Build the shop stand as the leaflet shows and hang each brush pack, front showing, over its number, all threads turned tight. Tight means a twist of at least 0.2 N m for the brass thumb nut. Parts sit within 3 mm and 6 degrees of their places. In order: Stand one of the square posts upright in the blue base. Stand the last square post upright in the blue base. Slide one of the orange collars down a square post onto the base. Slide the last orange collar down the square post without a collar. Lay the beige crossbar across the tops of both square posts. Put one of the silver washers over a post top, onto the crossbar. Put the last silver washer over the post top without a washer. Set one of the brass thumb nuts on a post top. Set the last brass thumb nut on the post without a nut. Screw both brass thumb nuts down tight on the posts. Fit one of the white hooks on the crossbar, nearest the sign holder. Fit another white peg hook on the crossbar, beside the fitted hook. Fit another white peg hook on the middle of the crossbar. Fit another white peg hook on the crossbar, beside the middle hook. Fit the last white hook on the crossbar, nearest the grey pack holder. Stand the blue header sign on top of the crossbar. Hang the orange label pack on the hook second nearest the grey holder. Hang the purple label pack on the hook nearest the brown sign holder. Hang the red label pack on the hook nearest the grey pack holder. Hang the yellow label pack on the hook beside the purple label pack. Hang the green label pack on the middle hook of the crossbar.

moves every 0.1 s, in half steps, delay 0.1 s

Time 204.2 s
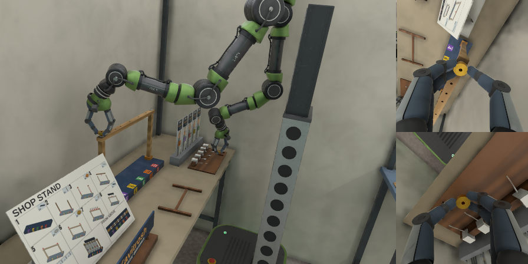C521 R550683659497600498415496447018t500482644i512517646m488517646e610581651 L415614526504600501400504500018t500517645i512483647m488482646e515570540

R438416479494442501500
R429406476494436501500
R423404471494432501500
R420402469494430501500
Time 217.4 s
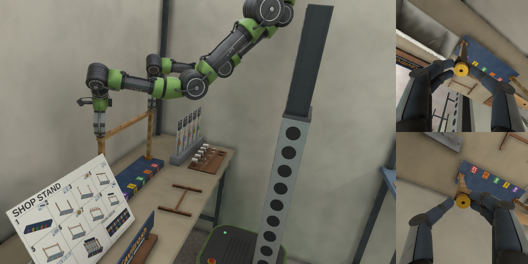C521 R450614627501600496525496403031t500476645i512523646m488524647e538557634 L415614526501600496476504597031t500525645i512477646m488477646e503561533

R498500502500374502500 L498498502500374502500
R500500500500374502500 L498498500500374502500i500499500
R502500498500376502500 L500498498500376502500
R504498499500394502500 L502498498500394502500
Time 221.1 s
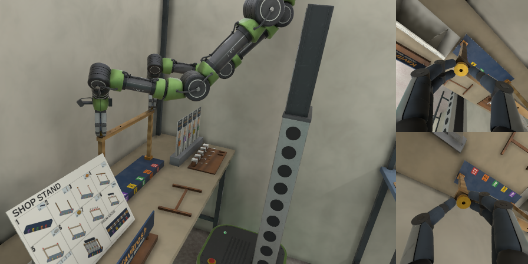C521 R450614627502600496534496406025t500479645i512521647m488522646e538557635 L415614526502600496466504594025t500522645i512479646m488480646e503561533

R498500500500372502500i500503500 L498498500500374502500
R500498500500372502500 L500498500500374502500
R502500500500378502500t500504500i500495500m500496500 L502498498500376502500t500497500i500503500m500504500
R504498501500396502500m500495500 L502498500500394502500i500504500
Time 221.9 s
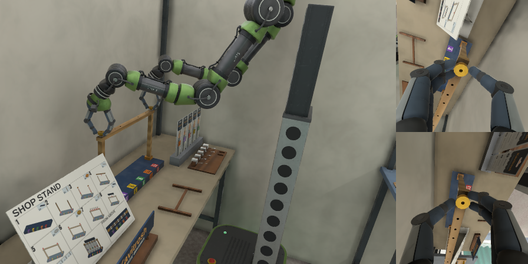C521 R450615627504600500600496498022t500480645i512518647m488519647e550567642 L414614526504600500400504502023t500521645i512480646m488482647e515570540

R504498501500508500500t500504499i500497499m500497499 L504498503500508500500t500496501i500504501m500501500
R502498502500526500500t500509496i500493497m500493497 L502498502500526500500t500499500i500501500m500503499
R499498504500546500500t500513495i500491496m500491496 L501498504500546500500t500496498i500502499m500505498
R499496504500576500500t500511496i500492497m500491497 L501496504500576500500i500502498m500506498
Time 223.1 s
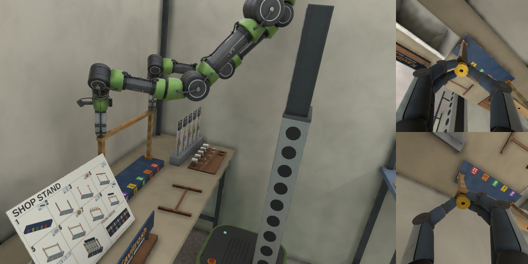C521 R450615627500600496515496401016t500483644i512515646m488517646e538557635 L415614527501600496485504599017t500518644i512484645m488484646e503561533

R504498501502576498500t500506498i500495498m500494498 L506496499502578500500t500494498i500504499m500506498
R504496503500528500500t500502500i500498500m500498500 L506496501500528500500t500498500i500501500m500502500
R506496503500480500500t500499500i500501500m500501500 L506494503500480500500t500501500i500499500m500499500
R505496505500430500500t500498500i500502500m500502500 L504496503498430500500t500502500i500498500m500498500
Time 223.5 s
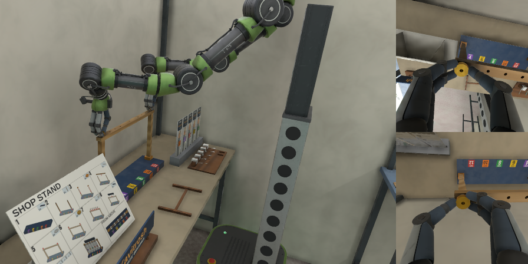C521 R450615627499600497477496403018t500482645i512516646m488518646e531549633 L415614526499600497523503597018t500519645i512484646m488484646e496555532

R504496503500398500500t500497500i500503500m500503500 L502496502500398500500t500503500i500496500m500497500
R500496502500380500500t500496500i500504500m500504500 L500496502500380500500t500503500i500496500m500496500
R498498500500376500500 L500496502500374500500t500503500i500496500
R498498500500374502500i500503500 L498496502500374500500t500501500i500497500m500495500
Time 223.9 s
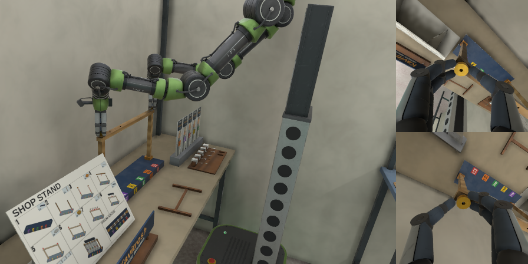C521 R450614627502600496534496406025t500478645i512520646m488522646e538557635 L415614526501600496466504594025t500522645i512480646m488480646e503561533

R498500500500374502500t500498500i500503500 L498498500500374502500t500501500
R500500500500374502500i500503500m500501500 L500498500500372502500t500501500i500498500
R502500500500378502500t500498500m500501500 L502498498500376502500t500502501i500498501
R504498501500394502500t500498501m500501500 L504498501500394502500i500498501m500499500
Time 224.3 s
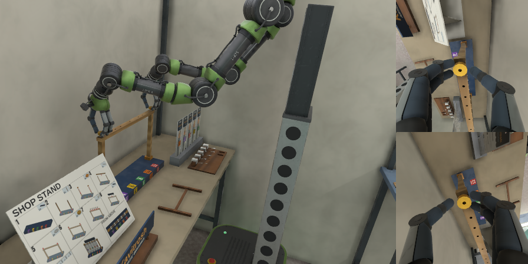C521 R449615627504600498589495454030t500476645i512523646m488523647e547564638 L414614526504600498411505545030t500524645i512478646m488476646e511568537

R504498501500418502500m500501500 L504498499499418504500
R504498501500450502500 L504498501500450502500i500499500
R504500501500476502500
hold
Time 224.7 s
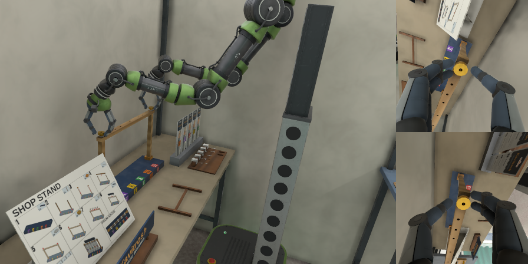C521 R450615627504600500600496498033t500474646i512524646m488524647e550567642 L415614526503600500400503501032t500525646i512476647m488476646e515570540

hold
hold
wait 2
R504498501t500506500i500496500m500495500 Lt500495500i500505500m500505500
R504498499500502500500 L502500500
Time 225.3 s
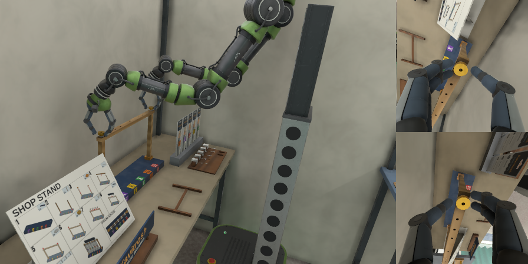C521 R450615627503600500600497500033t500474646i512524646m488524647e551567642 L415614526504600500400504500033t500525646i512476646m488476646e515570540

Ri500496500m500495500 L502500500500502502500t500495500
R502498498500502500500t500505500i500496500m500495500 L502498500500504502500t500495500i500505500m500505500
R502498500500504500500i500496500m500496500 Lt500496500i500505500m500505500
R502498500500508500500t500501500i500499500m500499500 L502496502500508500500t500496498i500502499m500502499
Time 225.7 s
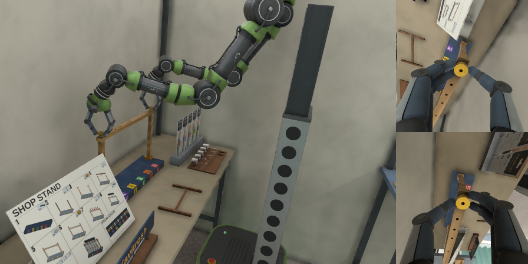C521 R450615626504600500600496499022t500480646i512520646m488519647e551567642 L414615526503600500400503501022t500520646i512481646m488481646e515570540

R502498502500526500500t500505498i500498499m500496498 L502498502500524500500t500492497i500505498m500505498
R501498504500546500500t500510496i500495498m500492497 L500496502500546500500t500488495i500509497m500507497
R501498504500576500500t500513494i500492497m500489496 L502496502500578500500i500509497m500508497
R501496504500600500500t500512495 L501494504500602500500t500489496i500510497m500509497
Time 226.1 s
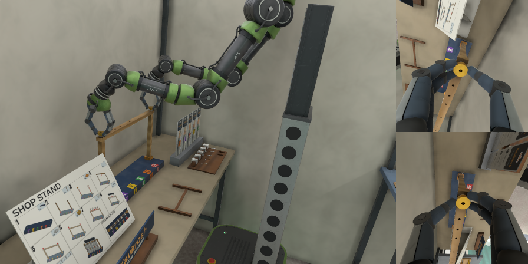C521 R450615626504600499599496486019t500482645i512517646m488519647e550567641 L414615526503600499401503513018t500517645i512482646m488483646e515570540

R503496505502618500500i500493498m500488496 L503494505500618500500
R503496505502624500500 L503494505500624502500
R505496505502626500500 L506494503502626502500
R507496505502624500500 L508494503502626500500
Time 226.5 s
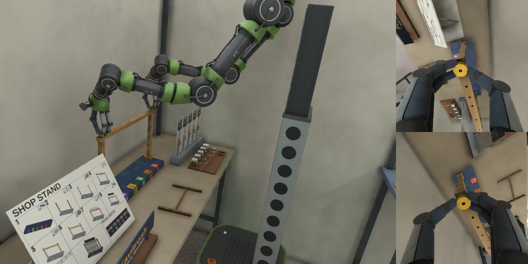C521 R450615627503600497572496430017t500484644i512516645m488519647e545563637 L414615526503600497429504570017t500516645i512483646m488483646e510566536

R508496503502624500500 L508496503502624500500
R508496501502622500500t500509497i500494498m500490497 L506496501500622500500t500492497i500507498m500506498
R506498501502604500500t500507498i500495499m500491498 L506496501502604500500t500497499i500502499m500502499
R506498501502578500500t500505498i500497499m500494498 L504496501502578500500t500501500i500499500m500499500
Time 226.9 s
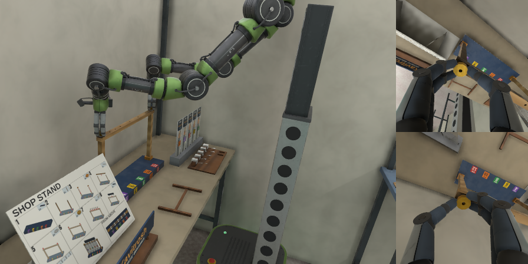C521 R450615627501600496506496400017t500484644i512516646m488519647e535554634 L415615526500600496494504600017t500516645i512483646m488483646e501559533

R504496503500528500500t500502499i500499499m500498499 L504496501500528498500t500502500i500498500m500498500
R506496503500480500500t500499500i500501500m500501500 L504496503500480500500t500503500i500497500m500496500
R504496503498430500500t500498500i500502500m500502500 L504496503498430500500t500504500i500496500m500496500
R502496502500398500500t500497500i500503500m500503500 L504496503500398500500t500506500i500495500m500495500
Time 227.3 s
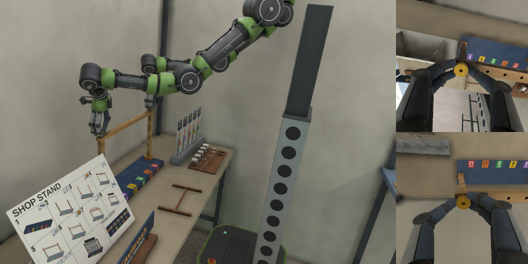C521 R450615627500600496480496402019t500482645i512517646m488520647e531550633 L415615526499600497521503598022t500519645i512481646m488481646e496556532

R500496502500380502500t500496500i500504500m500504500 L502496502500380500500
R500498502500374502500t500495500i500505500m500504500 L500496502500374502500
R498498500500374502500i500504501 L498496502500372502500
R498498500500374502500t500497501i500503501m500501500 L498496500500372502500
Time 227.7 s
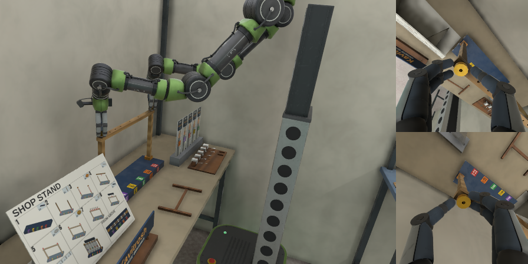C521 R450615627502600496542495410027t500478645i512521646m488523647e540559635 L415614526502600497458504591032t500525645i512476646m488477646e505563534

R500500500500374502500 L498498500500372502500
R502500500500376502500t500503500i500497500m500495500 L500498498500378502500t500497500i500504500m500503500
R504500501502394502500t500505500i500495500 L502498500500394502500t500496500
R504498499502418502500t500506500m500495500 L504500499500418502500i500504500m500504500
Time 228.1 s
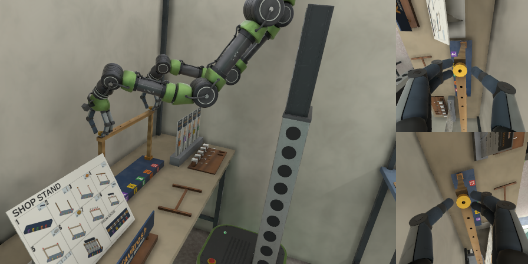C521 R450615626505600498593495462031t500476646i512523647m488524647e548565639 L414614526504600498407504537032t500525645i512476646m488477646e513569538

R504498501500452502500t500505500i500495500m500494500 L504498501500452502500t500496500i500504500m500504500
R504500501t500501500i500499500m500499500 Lt500496500i500504500
R504500501498498500500t500505498i500496499m500496499 L504498501500498500500i500504500m500504500
R504500501500508500500t500509496i500493497m500493497 L504498503500508500500t500501500i500499500m500499500
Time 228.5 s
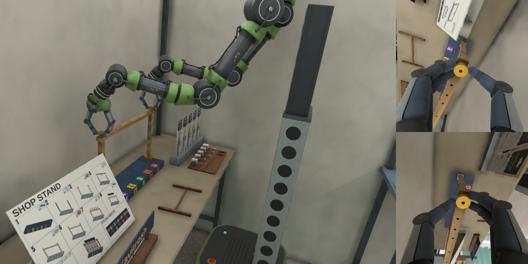C521 R450615626504600500600496498021t500481646i512519647m488519647e550567642 L414614525503600500400503502022t500520645i512481646m488481646e515570540

R502498502500526500500t500513495i500490497m500490497 L502498502500526500500t500496499i500503499m500503499
R501496504500546500500m500491497 L501496504500546500500t500491497i500506498m500506498
R501496504500576500500m500490497 L501496504500576500500t500488496i500509497m500509498
R501496504500600500500 L501496504500600500500i500509497m500508498
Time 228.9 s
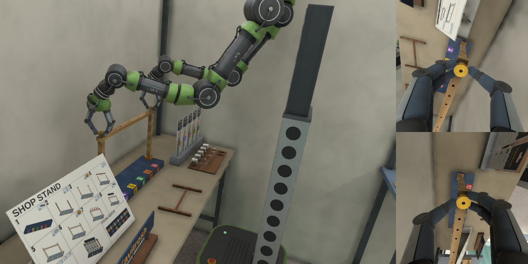C521 R450615626504600499599496486018t500483645i512517646m488518646e550567641 L414615526504600499401504514019t500518645i512482646m488482646e514570540

R503496505502618500500 L503496505500618500500t500490496i500510497m500509497
R503496505502624502500 L503496505502624502500m500509497
R505496505502626502500 L506496503502626502500
R505496505502624502500 L506496503502626500500
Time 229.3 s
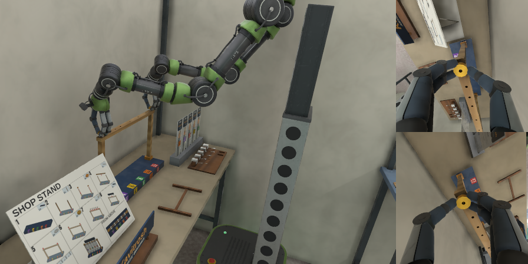C521 R450615627503600497571495430018t500483645i512517646m488518646e545563637 L414615526503600497428504570017t500517644i512484646m488483646e510566536

R508496503502624500500 L508496503502626500500
R506498501500620500500t500510497i500492497m500491497 L506496501502622500500
R506498501500604500500t500507498i500494498m500493498 L506496501502604500500t500493498i500506498m500506498
R504498501500578500500t500505499i500496499m500495499 L504496501500578500500t500495499i500504499m500504499
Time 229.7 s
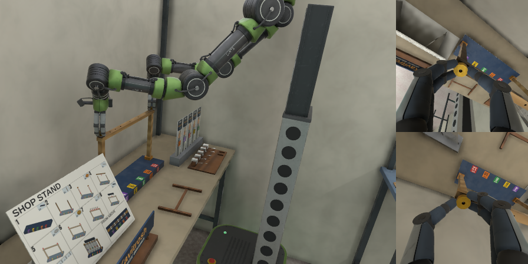C521 R450615627500600496507496400018t500483645i512517646m488518646e536554634 L415615526500600496494504600016t500517644i512484646m488483646e501559533

R506496501502528498500t500502500i500499500m500498500 L504496501500528500500t500498500i500502500m500502500
R506496503500480498500t500500499i500501500m500501500 L504496503500480500500t500500499i500499500m500499500
R504498503500430500500t500498500i500502500m500502500 L504496503500430500500t500502500i500498500m500498500
R501498504500398500500t500497500i500503500m500503500 L502496502500398500500t500503500i500497500m500497500
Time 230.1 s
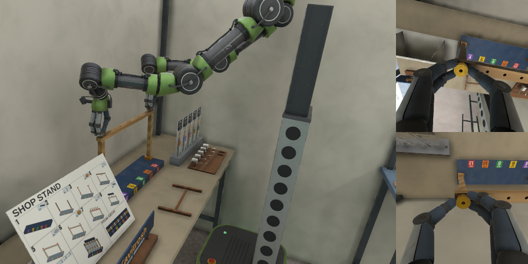C521 R450615627500600496480496402020t500481645i512518647m488519647e531550633 L415614526499600497521503598019t500518645i512483646m488482646e497556532

R500496502500380502500t500496500i500504500m500504500 L500496502500380500500t500504500i500495500m500496500
R500496502500376502500t500495500i500505500m500504500 L500496502500374500500t500505500i500494500m500495500
R498498500500374502500 L498498502500372502500m500496500
R498498500500374502500m500502500 L498498502500372502500
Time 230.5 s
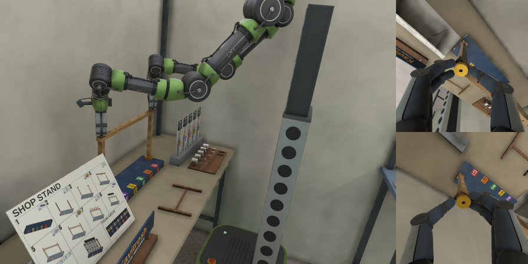C521 R450615627502600496542496410028t500477645i512522647m488522647e541559635 L415614526502600497458504591027t500522645i512479646m488478646e505563534

R500500500500372502500 L500498500500372502500
R502500498500376502500t500499500 L502498498500376502500
R504500501502394502500 L504498499500394502500
R504498499502418502500 L504498499500418502500
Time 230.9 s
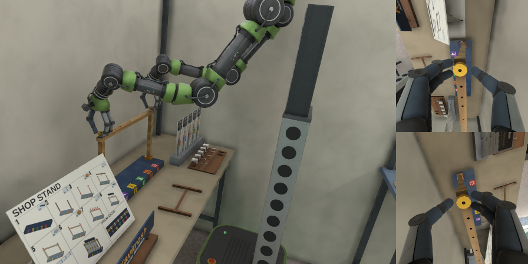C521 R450615626504600498593495463032t500475645i512524647m488524647e548565639 L414614526504600498407504537032t500525645i512476647m488476646e513569538

R504498501500450502500 L504498501500450502500t500501500
hold
hold
hold
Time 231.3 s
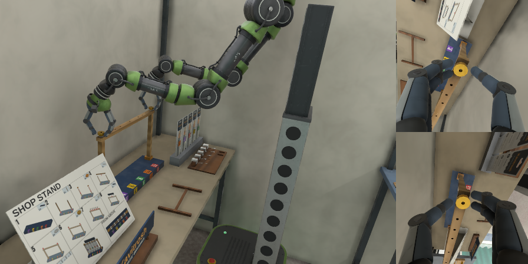C521 R450615626504600500600496499033t500475645i512525647m488524647e550567642 L414615526503600500400503500033t500525645i512476647m488476646e515570540

hold
Rt500504500i500495500m500494500 Lt500493500i500505500m500504500
R504498503500502500500 L502496502500502500500t500491500
Rt500504500i500495500m500494500 L502496500500504500500t500496500m500504500
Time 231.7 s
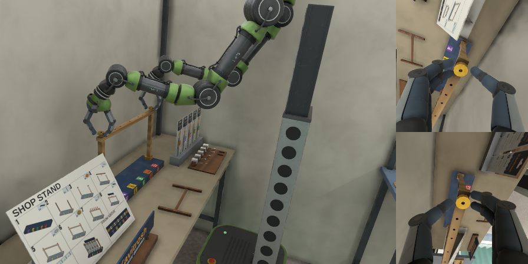C521 R450615626504600500600496500029t500476645i512523647m488522647e550567642 L414615526503600500400503500029t500523645i512477647m488477646e515570540

R502498500500504500500t500504501i500495500m500495500 Lt500496500i500505500m500504500
R502498500500504500500t500504501i500495500 L502498500500504500500i500505500m500504500
R502498500500510500500t500505500 L502498502500508500500m500504500
R502498502500526500500t500503498i500498499m500496498 L502498502500528500500t500497499i500503499m500502499
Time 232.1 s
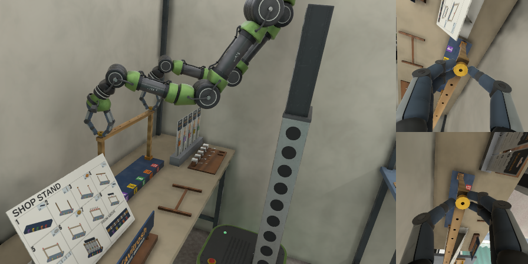C521 R450615626504600500600496497021t500480646i512518647m488518647e550567642 L414614525504600500400504502020t500519645i512481647m488482646e515570540

R499496504500550500500t500506497i500496498m500493497 L501496504500554500500t500492497i500506497m500505498
R501496504500584500500 L501496504500588500500t500488495i500509496m500507497
R501496504500614500500t500507497i500496498 L501496504500616500500
R503494505502632502500t500508497i500494498m500492497 L503494505500634500500t500489496i500510497m500508498
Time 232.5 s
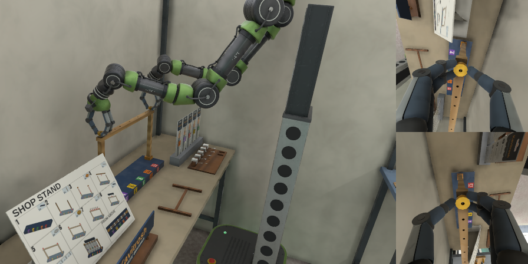C521 R450615627504600498594495465019t500481645i512517646m488517647e549566640 L414615526504600498407504537017t500517644i512483646m488483646e513569539

R505494505502638502500t500510497i500493498m500491497 L506494503502642500500
R505496505502640502500t500511496i500492497m500490496 L506494503502644500500
R508496503502638500500t500509497i500493498m500490497 L508496503502642500500t500491497i500509497m500507498
R506496503502618500500t500507497i500495498m500492497 L506496501502622500500t500492498i500507498m500505498
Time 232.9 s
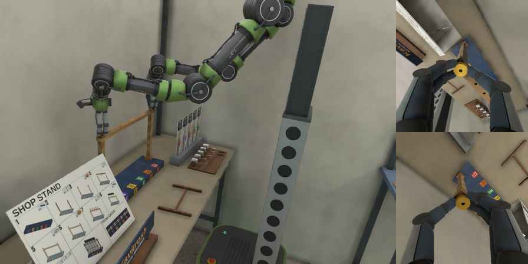C521 R450615627501600496539496408018t500482645i512516646m488517646e542560636 L414615526501600496464505593017t500517644i512483646m488483646e506564534

R506498501502588500500t500505498i500497499m500495498 L506496499502590500500t500495499i500505499m500504499
R504498503500532500500t500502500i500499500m500498500 L504496501502532500500t500498500i500502500m500501500
R504496503500476500500t500499500i500501500m500501500 L504496501500476500500t500500499i500499500m500499500
R503494505500422500500t500498500i500502500m500502500 L504496503500420500500t500501499i500498500m500498500
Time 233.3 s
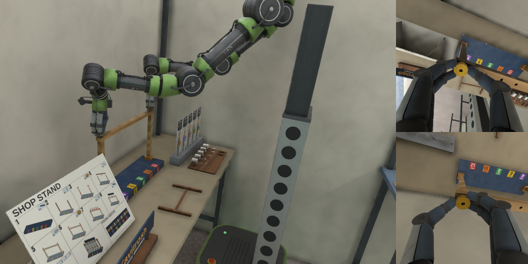C521 R450615627500600496496496400019t500481645i512517646m488518647e534552633 L414614526499600497508503600018t500518645i512483647m488483646e498557532

R502496502500386500500t500497500i500503500m500503500 L502496502500384500500t500503500i500496500m500496500
R500496502500366500500t500496500i500504500m500504500 L500496502500362500500t500504500i500495500m500495500
R498498502500358500500t500496501i500505500m500506500 L498496500500356500500t500505500i500495500m500495500
R498498500500356502500 L498498500500354502500m500496500
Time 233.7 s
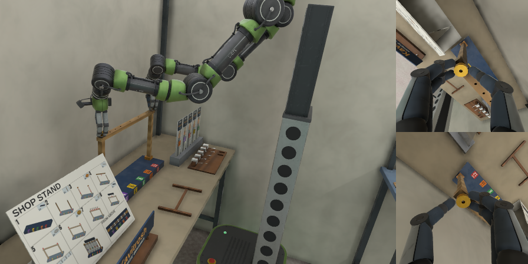C521 R450615627503600497557495418026t500478645i512521647m488521647e541560635 L414614526502600497445504583026t500522645i512479647m488479646e506564534

R498500498500360502500t500503500i500496500m500495499 L498498498500358502500t500497501i500505500m500504500
R502500498499382504500t500505500i500495500m500494500 L502500500499378504500t500497501i500505500m500504500
R504500499499408504500t500505500 L504498499499404504500t500496501i500505500
R506500501500446502500t500505500i500495500m500495500 L506500501500444502500t500495500i500505500m500505500
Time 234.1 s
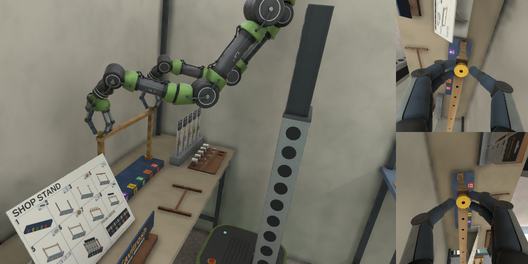C521 R449615626504600499598496482023t500480645i512520647m488519647e549566640 L414614526504600499402504519024t500521646i512481647m488480646e513569539

Rt500503499i500497499m500497499 Lt500497499i500502499m500501500
R504498501500496500500t500507497i500494498m500494498 L504498501500496500500t500493497i500505498m500505498
R502498500500508500500t500512495i500491497m500492497 L502498500500508500500t500493497i500505498m500505498
R500498502500528502500i500491497m500492497 L500496502500528500500t500493497i500505498m500507498
